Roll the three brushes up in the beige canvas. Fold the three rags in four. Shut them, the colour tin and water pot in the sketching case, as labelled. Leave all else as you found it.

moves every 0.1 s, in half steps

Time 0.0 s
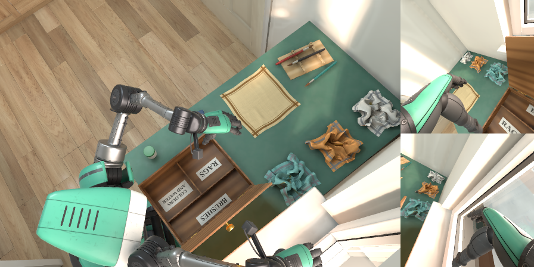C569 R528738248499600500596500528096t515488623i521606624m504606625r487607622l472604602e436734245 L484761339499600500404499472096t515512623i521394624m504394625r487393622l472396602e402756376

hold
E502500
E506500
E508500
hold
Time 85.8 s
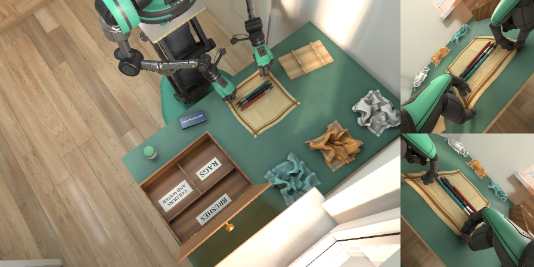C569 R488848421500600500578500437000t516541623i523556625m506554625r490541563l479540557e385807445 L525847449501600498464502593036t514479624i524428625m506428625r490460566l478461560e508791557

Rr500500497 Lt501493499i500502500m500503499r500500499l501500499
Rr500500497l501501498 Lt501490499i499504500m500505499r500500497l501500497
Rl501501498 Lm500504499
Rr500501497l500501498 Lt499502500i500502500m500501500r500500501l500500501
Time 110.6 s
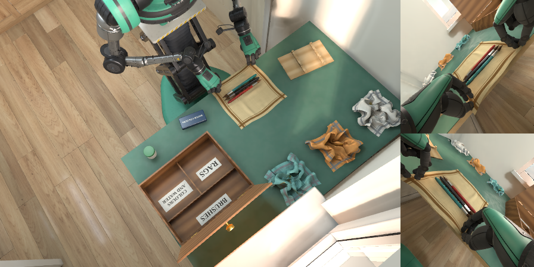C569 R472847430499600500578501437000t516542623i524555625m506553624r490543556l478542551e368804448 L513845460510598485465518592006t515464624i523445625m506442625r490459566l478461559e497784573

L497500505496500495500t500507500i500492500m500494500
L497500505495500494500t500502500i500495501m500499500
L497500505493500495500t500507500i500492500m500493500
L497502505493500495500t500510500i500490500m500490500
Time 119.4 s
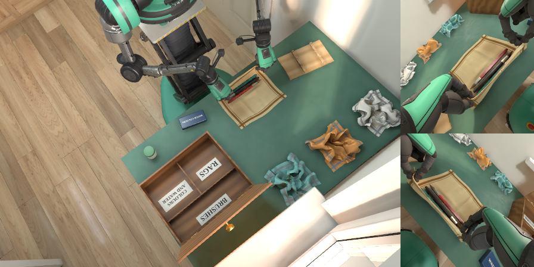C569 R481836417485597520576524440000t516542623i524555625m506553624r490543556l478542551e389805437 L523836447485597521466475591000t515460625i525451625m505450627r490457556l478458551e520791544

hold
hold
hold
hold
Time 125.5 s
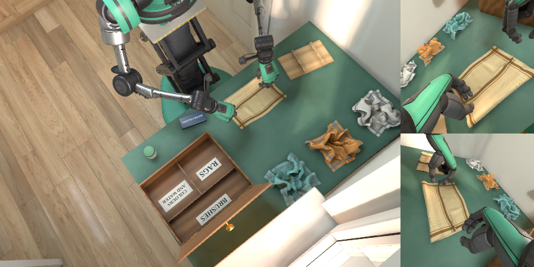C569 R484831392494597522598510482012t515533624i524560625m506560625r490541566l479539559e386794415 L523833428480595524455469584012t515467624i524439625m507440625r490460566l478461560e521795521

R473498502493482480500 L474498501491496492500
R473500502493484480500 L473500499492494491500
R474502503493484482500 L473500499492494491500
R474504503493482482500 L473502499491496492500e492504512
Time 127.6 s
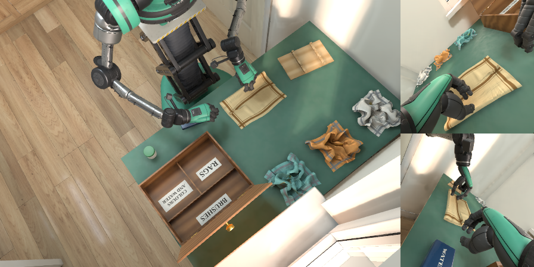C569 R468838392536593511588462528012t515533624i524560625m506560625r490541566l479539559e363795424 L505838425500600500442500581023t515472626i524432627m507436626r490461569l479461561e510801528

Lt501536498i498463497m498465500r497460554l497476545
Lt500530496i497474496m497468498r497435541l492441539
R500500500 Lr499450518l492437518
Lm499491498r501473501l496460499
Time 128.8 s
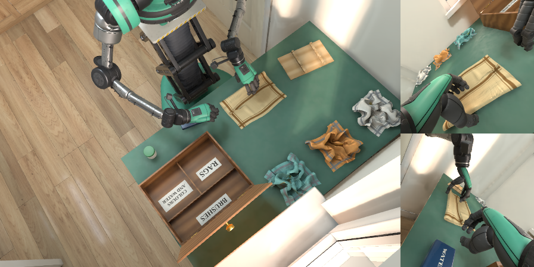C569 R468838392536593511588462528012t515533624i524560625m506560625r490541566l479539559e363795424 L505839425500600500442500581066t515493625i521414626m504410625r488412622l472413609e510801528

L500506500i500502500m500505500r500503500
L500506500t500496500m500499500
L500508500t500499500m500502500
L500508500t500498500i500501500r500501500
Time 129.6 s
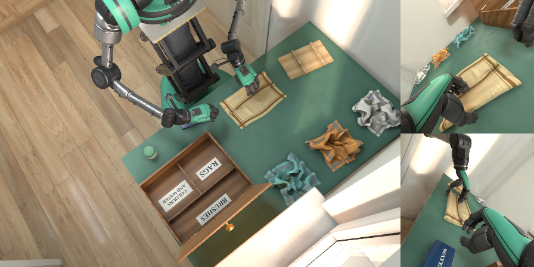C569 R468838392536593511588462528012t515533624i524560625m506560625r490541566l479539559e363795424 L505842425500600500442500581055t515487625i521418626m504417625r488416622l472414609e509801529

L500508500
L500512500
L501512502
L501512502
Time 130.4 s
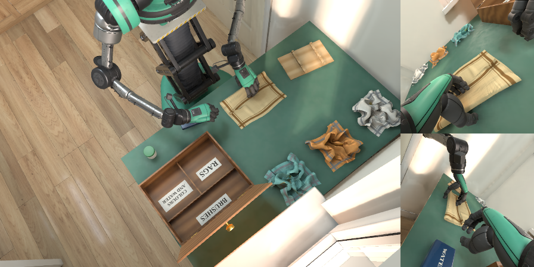C569 R468838392536593511588462528012t515533624i524560625m506560625r490541566l479539559e363795424 L505847425500600500441500581058t515490625i521417626m504417625r488416622l472414609e508801529

hold
hold
Lt500498500i500501500m500501500r500504500l500504500
Lt500494500i500503500m500502500r500506500l500506500
Lt500496500i500504500m500503500r500503500l500503500
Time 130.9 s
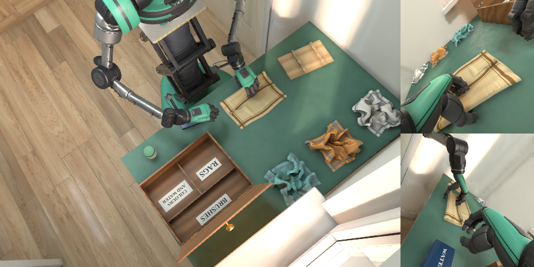C569 R468838392536593511588462528012t515533624i524560625m506560625r490541566l479539559e363795424 L505847425500600500442500581054t515487625i521418626m504418625r488420622l472419609e508801529

Lt500496500i500502500m500502500r500504500l500503500
Lt500500499i500501500m500502500r500499500l500499500
Lt500501500i500501500
Lt500499500r500502500l500502500
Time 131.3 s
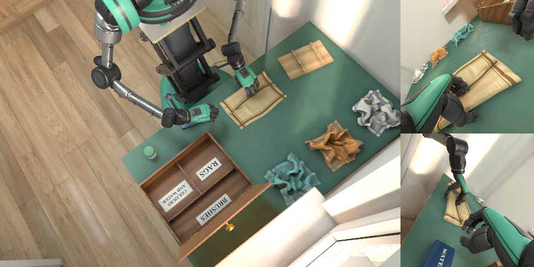C569 R468838392536593511588462528012t515533624i524560625m506560625r490541566l479539559e363795424 L505847425500600500442500581051t515485624i521420626m504420625r488420622l472419609e508801529

Lt500494500i500503500m500501500r500505500l500505500
Lt500496500i500504500m500504500r500503500l500503500
Lt500496500i500503500m500502500r500504500l500503500
Lt500501500m500502500r500499500l500499500
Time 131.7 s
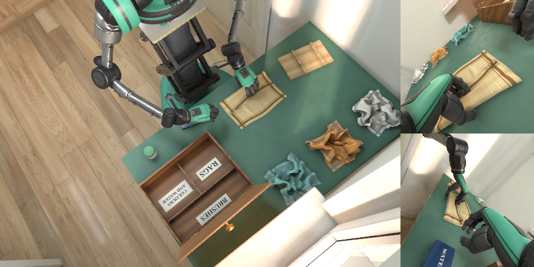C569 R468838392536593511588462528012t515533624i524560625m506560625r490541566l479539559e363795424 L505847425500600500441500581043t515481624i521423626m504423625r488425622l472423609e508801529

Lt500501500i500501500m500502500r500499500
Lt499500500m500501500r500502500l500501500
Lt500495499i500504499m500501499r500505500l500505500
Lt500499500i500503500m500502500r500501500l500501500
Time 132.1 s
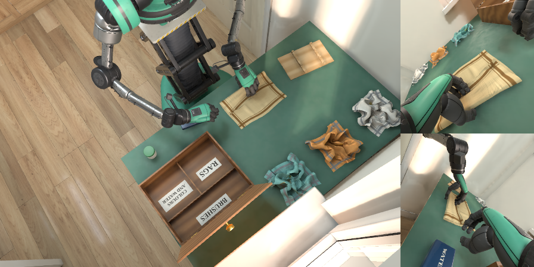C569 R468838392536593511588462528012t515533624i524560625m506560625r490541566l479539559e363795424 L505847425500600500442500581040t515480624i521425625m504424625r488427622l472425609e508801529

Lt500497500i500502500r500504500l500504500
Lt500494500i500503500m500503500
Lt501490498i500505499m500503499r500504500l501504500
L500500500t501491498i500506499m500504499r500503500l501503500
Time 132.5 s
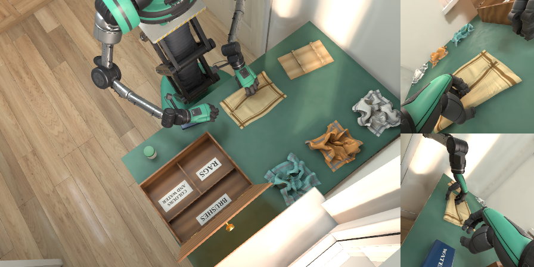C569 R468838392536593511588462528012t515533624i524560625m506560625r490541566l479539559e363795424 L505847425500600500442500581034t515476624i521427625m504427625r488430622l472428609e508801529

Lt501492498i500506499r500503500l500503500
Ll500502500
hold
Lt500496500i500504500
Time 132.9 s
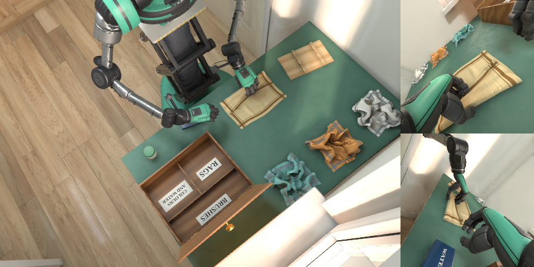C569 R468838392536593511588462528012t515533624i524560625m506560625r490541566l479539559e363795424 L505847425500600500442500581033t515475623i521427625m504428625r488431622l472431609e508801529

hold
Lr500502500
Lt500493499i500506499m500502500r500503500l500501500
Lt500492499m500503500
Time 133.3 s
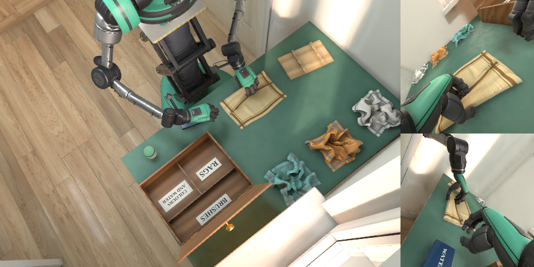C569 R468838392536593511588462528012t515533624i524560625m506560625r490541566l479539559e363795424 L505847425500600500442500581033t515476624i521428626m504428625r488432622l472431609e508801529

L500504500t500493499
L500506500t500494499l500501500
Lr500503499
L498508501l500501500
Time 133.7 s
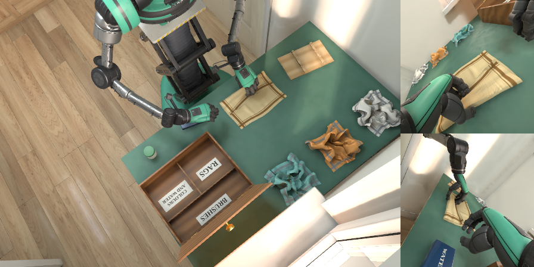C569 R468838393536593511588462528012t515533624i524560625m506560625r490541566l479539559e363795424 L505847424501600500442500581033t515477624i521428626m504429625r488433622l472432609e508801529

hold
L498508501t501492499
Lt501491499i500506499
Lt501489498m500503500
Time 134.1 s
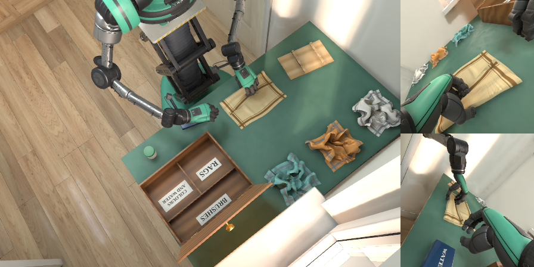C569 R468838393536593511588462528012t515533624i524560625m506560625r490541566l479539559e363795424 L505847424501600500442500581033t515477624i521429625m504430625r488433622l472432609e508801529

hold
L501506502503500503500i500507499
L502500499508498506500m500503499l500501500
L503494497513498510500
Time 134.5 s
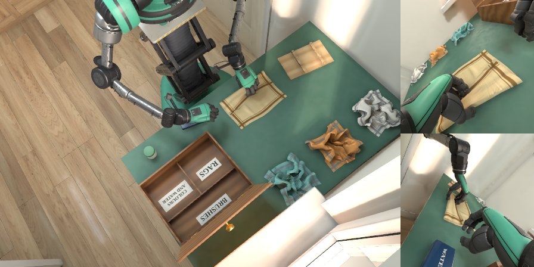C569 R468838393536593511588462528012t515533624i524560625m506560625r490541566l479539559e363795424 L506846424498600503441496581032t515476624i521429626m504430625r488434622l472433609e508801528

L502488496515500511500t500492499i500506499
L502486496516500513500r500502500
L502486496520500515500t500494499r500502500l500501500
L503486495521500516500t500496499i500503499m500502500r500502500l500502500
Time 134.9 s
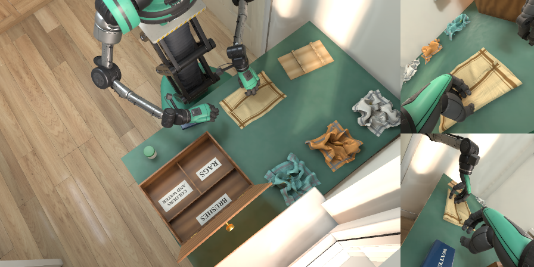C569 R468838392536593511588462528012t515533624i524560625m506560625r490541566l479539559e363795424 L506844424489598516442480579020t515468623i521434625m504432624r488436622l472434609e509801521

L505486493521500516500t500499500i500501500r500502500e513492456
L505488493521500516500t500507502i500497501m500499501r500495500l500495500
L505488493521500516500
L505488493521500516500t500506501
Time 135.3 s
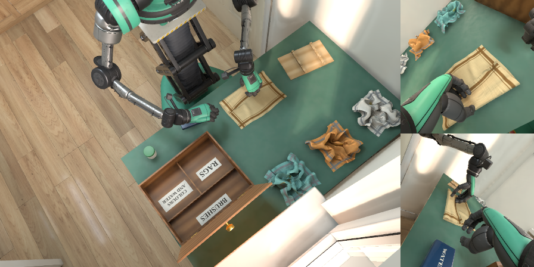C569 R468838392536593511588462528012t515533624i524560625m506560625r490541566l479539559e363795424 L506842423479593529445464576025t515472624i521433625m504432625r488433622l472431609e511800512

L505488493521500516500
L503490495519500513500
L502494496509500508500
L502498499503500503500
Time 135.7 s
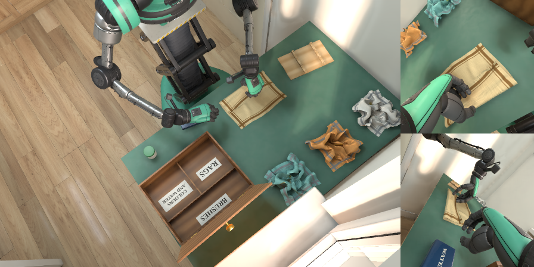C569 R468838392536593511588462528012t515533624i524560625m506560625r490541566l479539559e363795424 L507840423471587540449451570028t515475624i521432626m504432625r488431622l472429609e511798505

hold
hold
R507490502501510504500t500498500i500502500m500503500 L507490499496502498500t500502500i500498500m500498500r500498500l501498500
R515482503502520509500t500497500i500504500m500504500 L516482500493502495500
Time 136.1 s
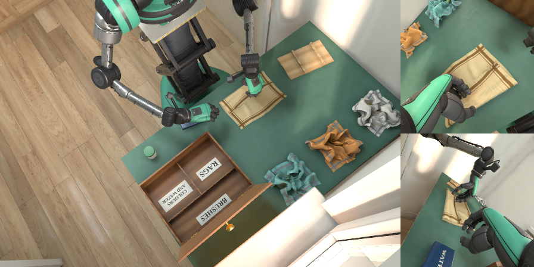C569 R469837392535593510590464524014t515532624i523561625m506561625r490541566l479539559e363795424 L508838422472588539449452572029t515475624i521431626m504431625r488430622l472428609e512798505

R522478505503526510500t500495500i500505500m500505500 L524478501492502494500t500504500i500497500m500496500r500496500l500496500
R525480505503526510500t500497500m500503500 L527482501491502495500t500502500m500498500r500498500l500498500
R527482504502526509500t500495500i500504500m500504500 L528486500491502495500t500504500i500496500m500496500r500496500l500496500
R528486503502526509500t500497500 L528490500489502493500t500502500i500498500m500498500r500498500l500498500
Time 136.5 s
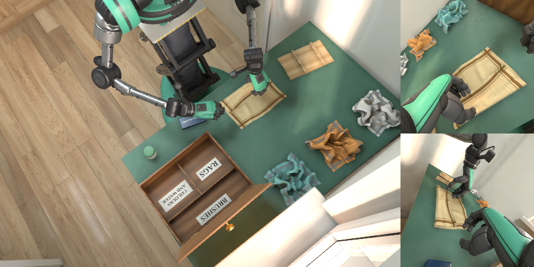C569 R473834393530595507595470508022t515528624i524566625m506566625r490541566l479539559e363795424 L512835422475591534449458575035t515478624i521428626m504428625r488427622l472426609e514797508

R530490501503526510500t500495500i500505500m500505500 L530492498491504492500t500504500i500496500m500496500r500496500l500496500
R530490498503526510500t500497500i500503500m500503500 L530492498491504495500t500502500i500498500m500498500r500499500l500498500
R531492500502526509500t500495500i500505500m500505500 L530492498491502495500t500504500i500496500m500496500r500496500l500496500
R530494501502526509500t500497500i500502500m500503500 L528494500491502495500t500502500i500498500m500499500r500498500l500499500
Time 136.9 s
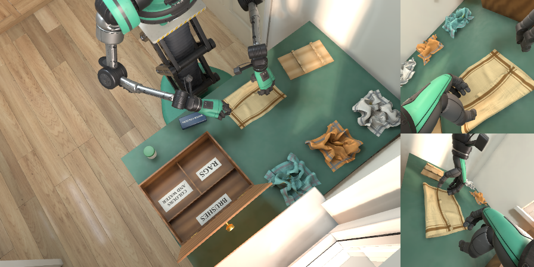C569 R480832393523597503597477488033t515523624i524571625m506571625r490541566l479539559e369798426 L519834422480594528448466579043t515482624i521424626m504424626r488423622l472421609e517797511

R530494498503528510500t500495500i500505500m500505500 L530496498492502494500t500504500i500496500m500496500r500496500l500496500
R530494496503528510500t500497500i500502500m500502500 L530498498492504494500t500502500i500498500m500499500r500498500l500498500
R531498497503526510500t500494500i500505500m500505500 L530498498489504493500t500505500i500496500m500496500r500496500l500496500
R530502498503526510500t500497500i500502500m500502500 L530498498489502493500t500502500i500499500m500498500r500498500l500499500
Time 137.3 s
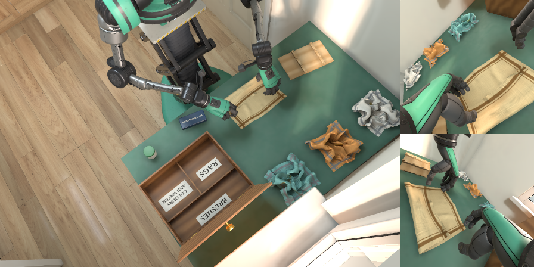C569 R485831392517598502594484471040t515519624i524575625m506575625r490541566l479539559e378801428 L525834421485596523449473582049t515485624i521421626m504421626r488421622l472418609e519796514

R530502498501526510500t500494500i500506500m500506500 L530500498491502495500t500504500i500496500m500496500r500496500l500496500
R529502497501526510500t500498500i500502500m500502500 L530502498491502495500t500502500i500498500m500498500r500498500l500498500
R530504496503526510500t500494500i500506500m500506500 L530502498492502494500t500505500i500495500m500496500r500496500l501497500
R530506496503526510500t500498500i500502500m500502500 L530502498492502494500t500502500i500498500m500498500r500498500l500499500
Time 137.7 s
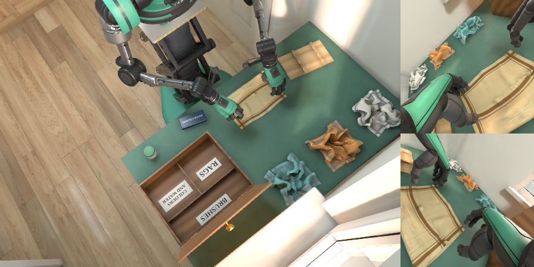C569 R492832391509600502587493452052t515513624i524580625m506581625r490541566l479539559e388803431 L532834420489598516449481584058t514489624i521417626m504417626r487416622l473414609e520795517

R529508497503526510500t500494500i500506500m500506500e545500501 L530504498491504495500t500504500i500496500m500496500r500496500l501499500
R529510497502526509500t500498500i500502500m500501500e538492486 L530506498489504493500i500498500m500498500r500498500l500497500
R527514495502526509500t500494500i500506500m500506500e535488479 L528508500489502493500t501505500i499496500m500496500r500496500l500496500
R525516495502524512500t500498500i500502500m500501500e536486478 L527510498492502494500t501502500i499498500m500498500r500498500
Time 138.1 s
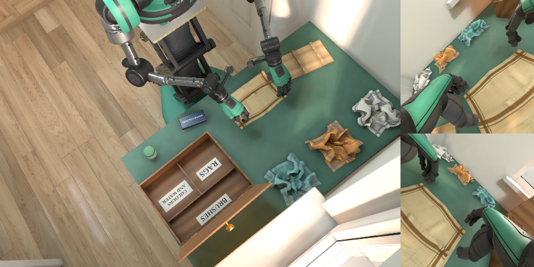C569 R497835391504600503578499438059t515510624i524584625m506584625r490541566l479539559e397802429 L538835420493599510451488586064t515493624i521414626m504414626r487413622l472411609e521794520

R519520495502524512500t500494500i500506500m500506500e535486479 L526514499492502494500t500504500i500496500m500496500r500496500l500497499
R516518494502524509500e530486480 L522514498491502495500t500503500m500497500l500497499
R510512497501516504500m500504500e518492487 L513512500
R504504499
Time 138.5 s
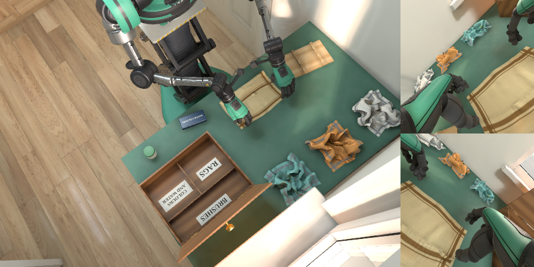C569 R500838390498600504568505427070t514504624i524590625m506590625r490541566l479539559e403799426 L542838419496600504451494587071t515496624i521410626m504410626r487410622l472408608e521794523

L500500500499500498500
R500498500500500500500
hold
hold
Lt500502500i500497500m500499500r500501500
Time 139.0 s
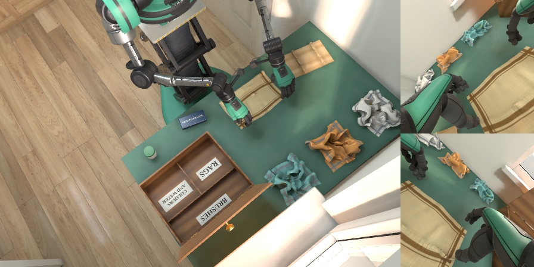C569 R500838390497600504567505426071t515504624i524590625m506590625r490541566l479539559e403799426 L542838419497600504451495587071t515496624i521410626m504410626r487410622l472408608e521794523

Lt500507500i501492500m501495500r500516497l501507502
Lt500512499i502491500m502489500r501541480l504532499
Lt500513499i502491500m502486500r502548456l507553478
Lt500509499i502492499m502488500r503532451l505545455
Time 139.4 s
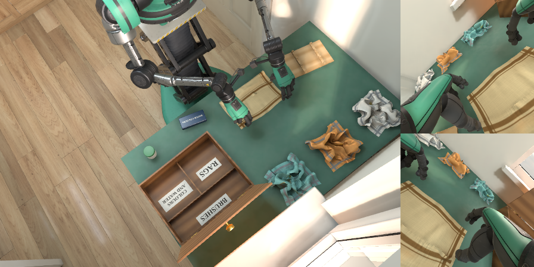C569 R500838390497600504567505426071t515504624i524590625m506590625r490541566l479539559e403800426 L542838419497600504451495587093t515508624i523400626m505400626r488449602l476441607e521794523

Lr501511465l502520454
Li500497499r501501486l499500474
Lt500501500r500500495l500498491
Rt500504500i500496500m500497500 Lt500494501i500503500m500503499l501500497
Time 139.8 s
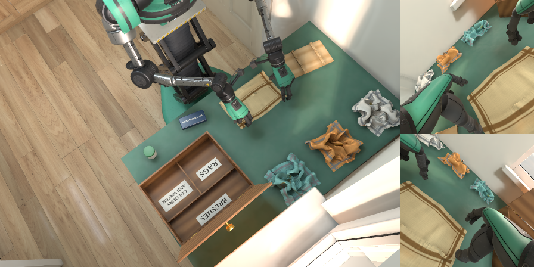C569 R500838390497600504568505426071t515504624i524590625m506590625r490541566l479539559e403800426 L542838419497600504451495587096t515512623i524396625m506393626r490460567l478461562e521794523

R500504500t500506500i500494500m500495500 L500502500t500489501i500508500m500509499
R498506501i500494500m500495500e494496490 L498506501t500487501i500511500m500512500
R498508501t500505500i500496500m500495500e492492484 L498508501t500489500i500508499m500513500
R499508498m500498500e492492484 L498508501t500493500i500509499m500513500
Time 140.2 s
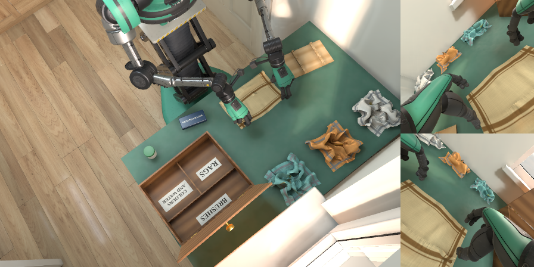C569 R500839390497600504567504426059t515510624i524584625m506585625r490541566l479539559e402799424 L542839419497600504451495587078t515500626i523407625m506405625r490460566l479461560e521795523

R498510501t501506500i500497500m500497500r500500497l500501498e495496491 L500508500t500497499i500511500m500512500
R498510501t500501500i500499500m500499500r500499500l500501500 L498508501t500498498i500506500m500505500
R500508500t500499500m500499500l500500501 L500508503t500497499i500505500m500504500
R501508502r500500502 L500508503t500496500m500502500
